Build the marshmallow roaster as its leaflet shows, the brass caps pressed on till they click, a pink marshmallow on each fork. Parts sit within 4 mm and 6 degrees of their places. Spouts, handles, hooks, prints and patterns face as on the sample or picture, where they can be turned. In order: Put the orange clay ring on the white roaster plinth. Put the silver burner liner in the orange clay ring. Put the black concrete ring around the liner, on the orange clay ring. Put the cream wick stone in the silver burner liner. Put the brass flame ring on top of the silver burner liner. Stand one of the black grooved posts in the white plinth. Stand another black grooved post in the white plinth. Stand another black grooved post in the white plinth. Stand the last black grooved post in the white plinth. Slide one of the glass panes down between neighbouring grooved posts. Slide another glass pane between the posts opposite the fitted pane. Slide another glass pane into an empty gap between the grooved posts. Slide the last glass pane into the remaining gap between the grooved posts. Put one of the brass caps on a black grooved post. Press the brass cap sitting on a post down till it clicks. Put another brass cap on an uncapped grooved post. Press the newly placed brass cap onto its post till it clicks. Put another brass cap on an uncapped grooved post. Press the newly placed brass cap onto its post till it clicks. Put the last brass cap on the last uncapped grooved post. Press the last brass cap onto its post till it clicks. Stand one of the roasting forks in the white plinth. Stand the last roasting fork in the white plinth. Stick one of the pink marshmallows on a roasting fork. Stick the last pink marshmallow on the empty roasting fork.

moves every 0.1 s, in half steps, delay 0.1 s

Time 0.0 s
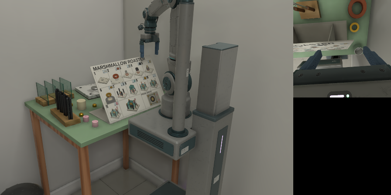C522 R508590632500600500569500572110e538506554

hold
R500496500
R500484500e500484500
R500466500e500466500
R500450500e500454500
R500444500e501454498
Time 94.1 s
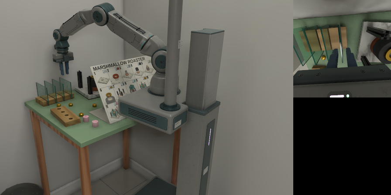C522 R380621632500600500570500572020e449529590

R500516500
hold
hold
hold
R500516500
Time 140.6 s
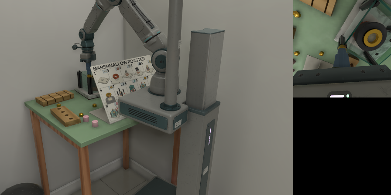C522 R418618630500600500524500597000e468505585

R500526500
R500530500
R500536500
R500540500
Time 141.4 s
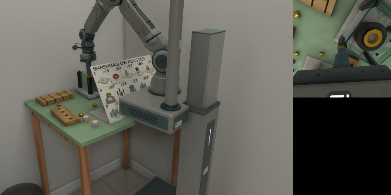C522 R418619630500600500524500597000e468505585

hold
hold
hold
hold
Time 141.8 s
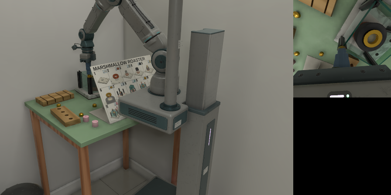C522 R418619630500600500524500597000e468505585

R504488495
R506474490500496500512
R512464471500488500500
R522468447500478500525
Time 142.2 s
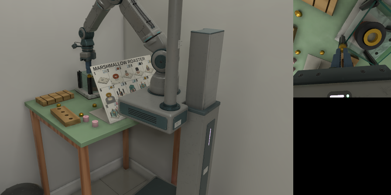C522 R419615628500600500521500598012e471502583

R528484427500468500500
R532504417500464500506
R532530414500462500500
R530550415500464500500
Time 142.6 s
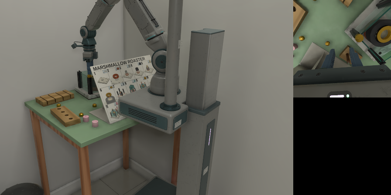C522 R424614614500600500501500600037e477497578

R528570424498466499500
R523582433498470499500
R519596450500478500500
R514600462500484500500
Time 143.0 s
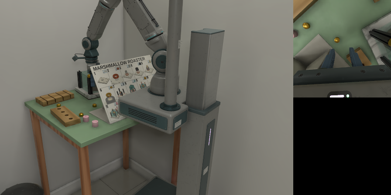C522 R429628600500600500478500598037e475497576

R510592477500490500500
R505576488
R501554496
R500534500
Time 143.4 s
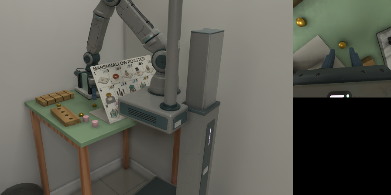C522 R431646595500600500473500596037e463508580

R499516502
hold
R500500500
hold
hold
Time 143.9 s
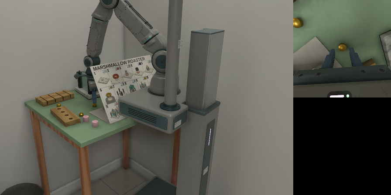C522 R431648596500600500473500596037e462509581

R500512500500498500500
R499524502
R499532502
R500530500
R501522498
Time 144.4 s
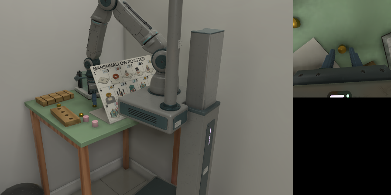C522 R431653596500600500472500596037e459513582

R500514500499500502500
hold
hold
hold
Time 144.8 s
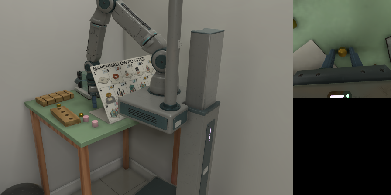C522 R431655596500600499472500596037e458514584

R500500500500500500463
hold
hold
hold
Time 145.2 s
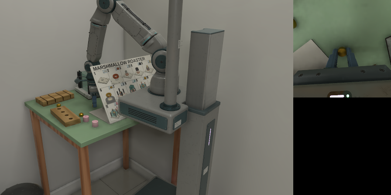C522 R431655596500600499472500596023e458514584

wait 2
R500486500
R502466501
R502442507500502500500
R504424514500506500500e544448477
R508408528500512500500
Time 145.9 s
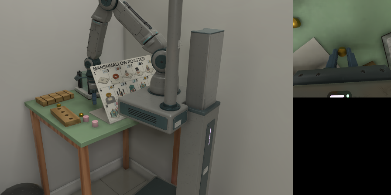C522 R431650596499600499472500596023e461510582

R511402539500516500500
R517404557501522498500
R519412569500528497500
R520422581498532499500
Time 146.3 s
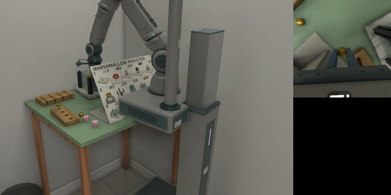C522 R433631604499600500482500598023e473499579

R522432588500534500500
R527444594500538500500
R527452597501540498500
R527464597501540498500
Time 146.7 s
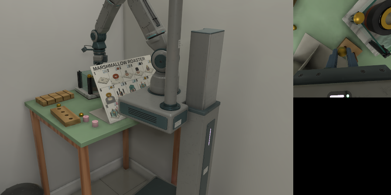C522 R438617621500600500506500600023e482494581

R526474599501538498500
R529486599500538500500
R526496596500538500500
R521516576502532501500
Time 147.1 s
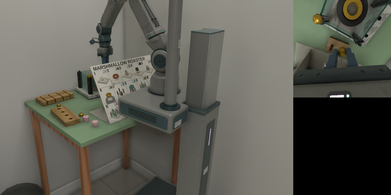C522 R443611640501600500533500594023e483496588

R515534553502522501500
R509540526
R504532511
R499518502500500500500
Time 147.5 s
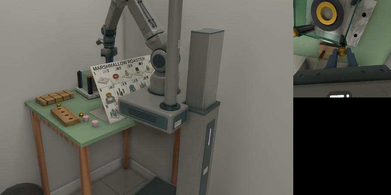C522 R446617652500600500548500588023e479501596

hold
hold
hold
R501500498
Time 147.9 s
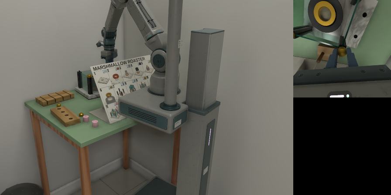C522 R446619652500600500548500588023e479502596

R500506497
R498508499
R498510499
R500508500
R500508500
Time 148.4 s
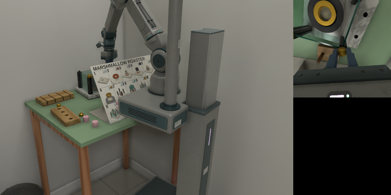C522 R446620652500600500548500588023e478502597

R500506500
R500504500
R500502500500500500512
R500502500
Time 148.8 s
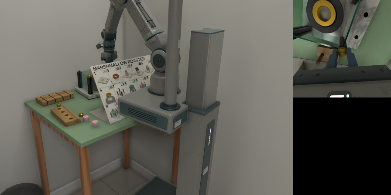C522 R446622652500600500548500588023e478503597

hold
hold
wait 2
R501496498
R501492498
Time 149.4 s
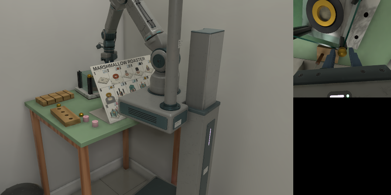C522 R446622652500600500548500588035e478503597

R502488501
R502488501
R500486500
R500486500
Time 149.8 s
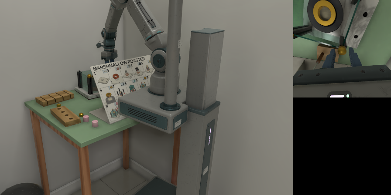C522 R446619652500600500548500588035e479502596

R500488500
R500492500
hold
hold
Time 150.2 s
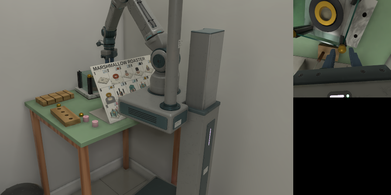C522 R446618652500600500548500588035e479501596

R500500500500500500465
hold
hold
hold
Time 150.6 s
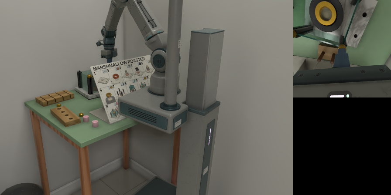C522 R446618652500600500548500588000e479501595

hold
R502504501
R502510501e490506497
R500512500e489508498
R498512499e492506501
R500516500e495506506
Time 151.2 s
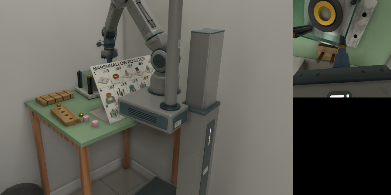C522 R446618652500600500548500587000e478502595

R500522500e493508508
R498526499e492510509
R500532497
R500536497
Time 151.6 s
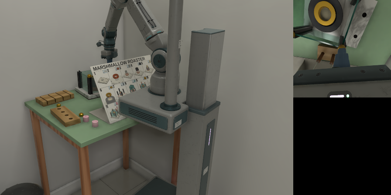C522 R446618652500600500549500587000e478502596

R500540497
R497502503500500500500
R497502500498500499500
hold
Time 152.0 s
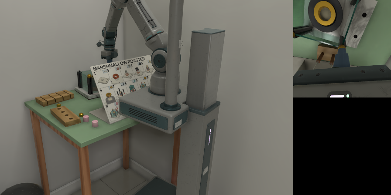C522 R446619652500600500549500587000e478502595

hold
hold
hold
R497492492
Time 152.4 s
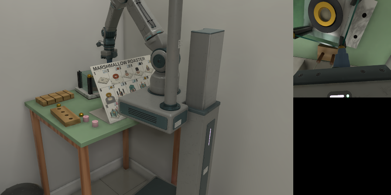C522 R446619652500600500549500587000e478502595

R487480484498500499510
R468474470500500500507
R448476456500500500504
R430482440
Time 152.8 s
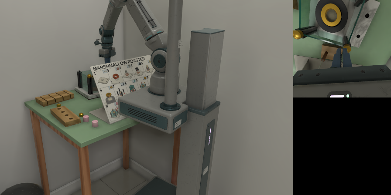C522 R442615648500600500549500587005e478501593

R422486431500500500510
R418490427
R418492427500500500509
R416496425
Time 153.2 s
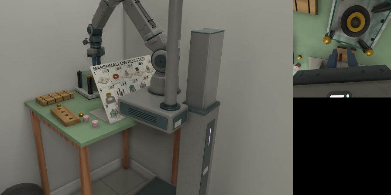C522 R425612633500600500549500587033e473500583

R416498425500500500505
R416504425
R418508427e458524464
R419518428
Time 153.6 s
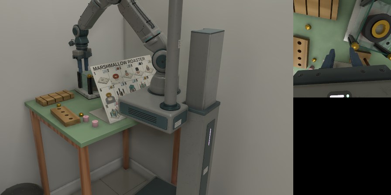C522 R410613620500600500549500587038e468503578

R420528431
R424540432
R427550435
R433562440
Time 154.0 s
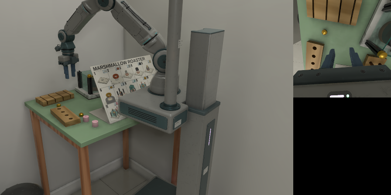C522 R394619606501600500549500587038e459509572

R439574445
R450586457
R460592463
R476586476
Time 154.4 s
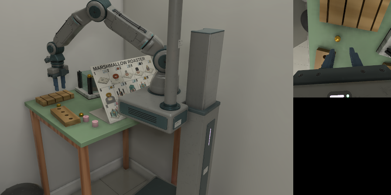C522 R383634596501600500549500587038e448521568

R486572488
R495552496
R500536500
R500518500
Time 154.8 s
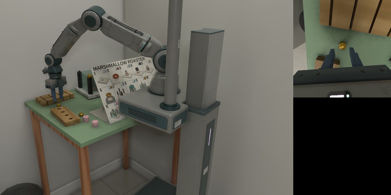C522 R380647593500600500549500587038e442531568

hold
hold
hold
R500510503
R499522504
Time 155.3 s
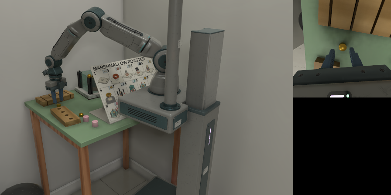C522 R380649593500600500549500587038e441533568

R499530504498498499500
R499528502
R499520502500500500500
R500514500
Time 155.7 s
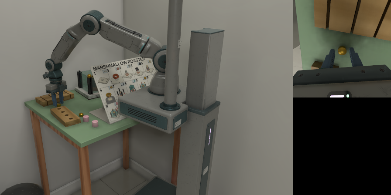C522 R380654594501600499548500588038e440536570

hold
hold
R502500501
R502500501500500500462
hold
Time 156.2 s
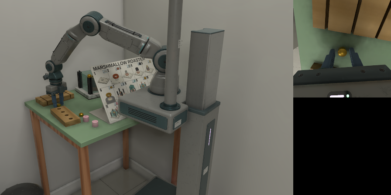C522 R380655594501600500548500587038e439538570

hold
hold
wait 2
R500484500
R502464501e508478491
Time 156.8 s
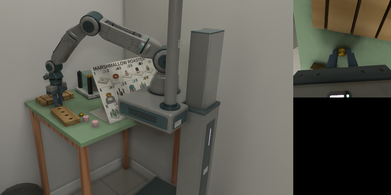C522 R380655594501600500548500587023e439538570

R502438507
R505422515
R507406535500502500500
R514400551500504500500
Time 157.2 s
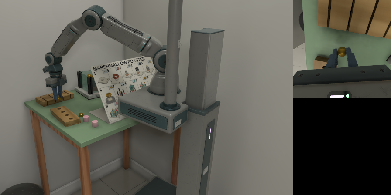C522 R381640597500600500549500587023e444528569

R518404568500504500500
R521414576500504500500
R524424589500506500500
R524434597500506500500
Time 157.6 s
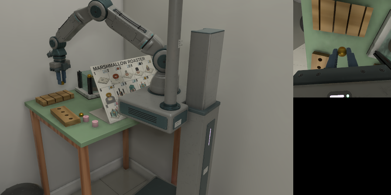C522 R384623612500600500552500586023e450520575

R526446604500506500500
R527456607500506500500
R528466608500506500500
R528474611500506500500
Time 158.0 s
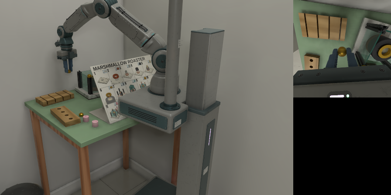C522 R389614630500600500555500584023e454519583

R529484614500508500500
R528494611500508500500e503534558
R524516589
R516534561
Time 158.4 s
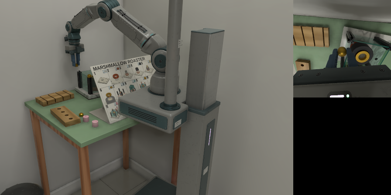C522 R395612655500600499559501581023e455525598

R506540529502502501500
R502532510
R500518500
hold
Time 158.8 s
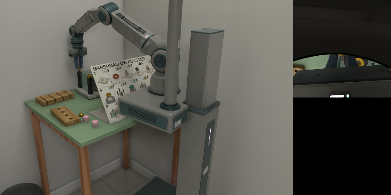C522 R396619658500600500560500580023e454529601

hold
hold
hold
R501502498
R503506500
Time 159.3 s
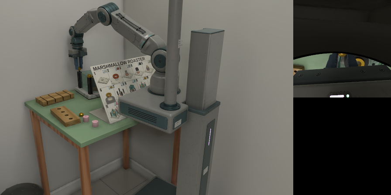C522 R396619658500600500560500580023e454529601

R503508500
R500508500
R500508500
R500508500
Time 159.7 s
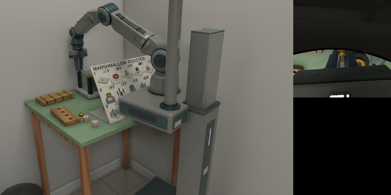C522 R396621658500600500560500580023e454530601

R500506500
R500504500500500500512
hold
hold
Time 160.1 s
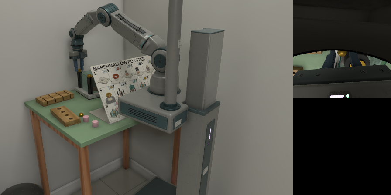C522 R396622658500600500560500580035e454530601

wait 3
R500498500
R500492500
R499488502
R499486502
R500488500
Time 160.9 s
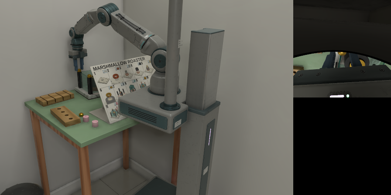C522 R396620658499600500560500580035e454530601

R500488500
R500488500
hold
hold
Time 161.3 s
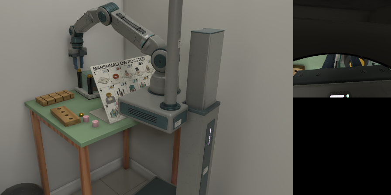C522 R396618658500600500560500580035e454529601

hold
R500500500500500500465
hold
hold
hold
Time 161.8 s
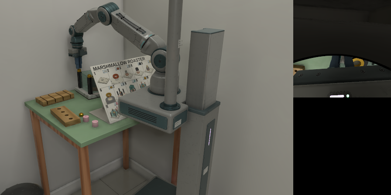C522 R396618658500600500560500580000e454529601

R500502500
R500506500
R500510500
R500512500
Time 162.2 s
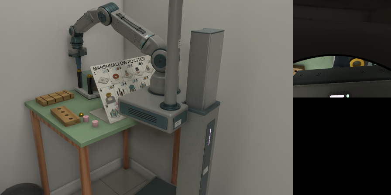C522 R396618658500600500560500580000e454529601

R501516498
R500520500
R500526500
R500530500
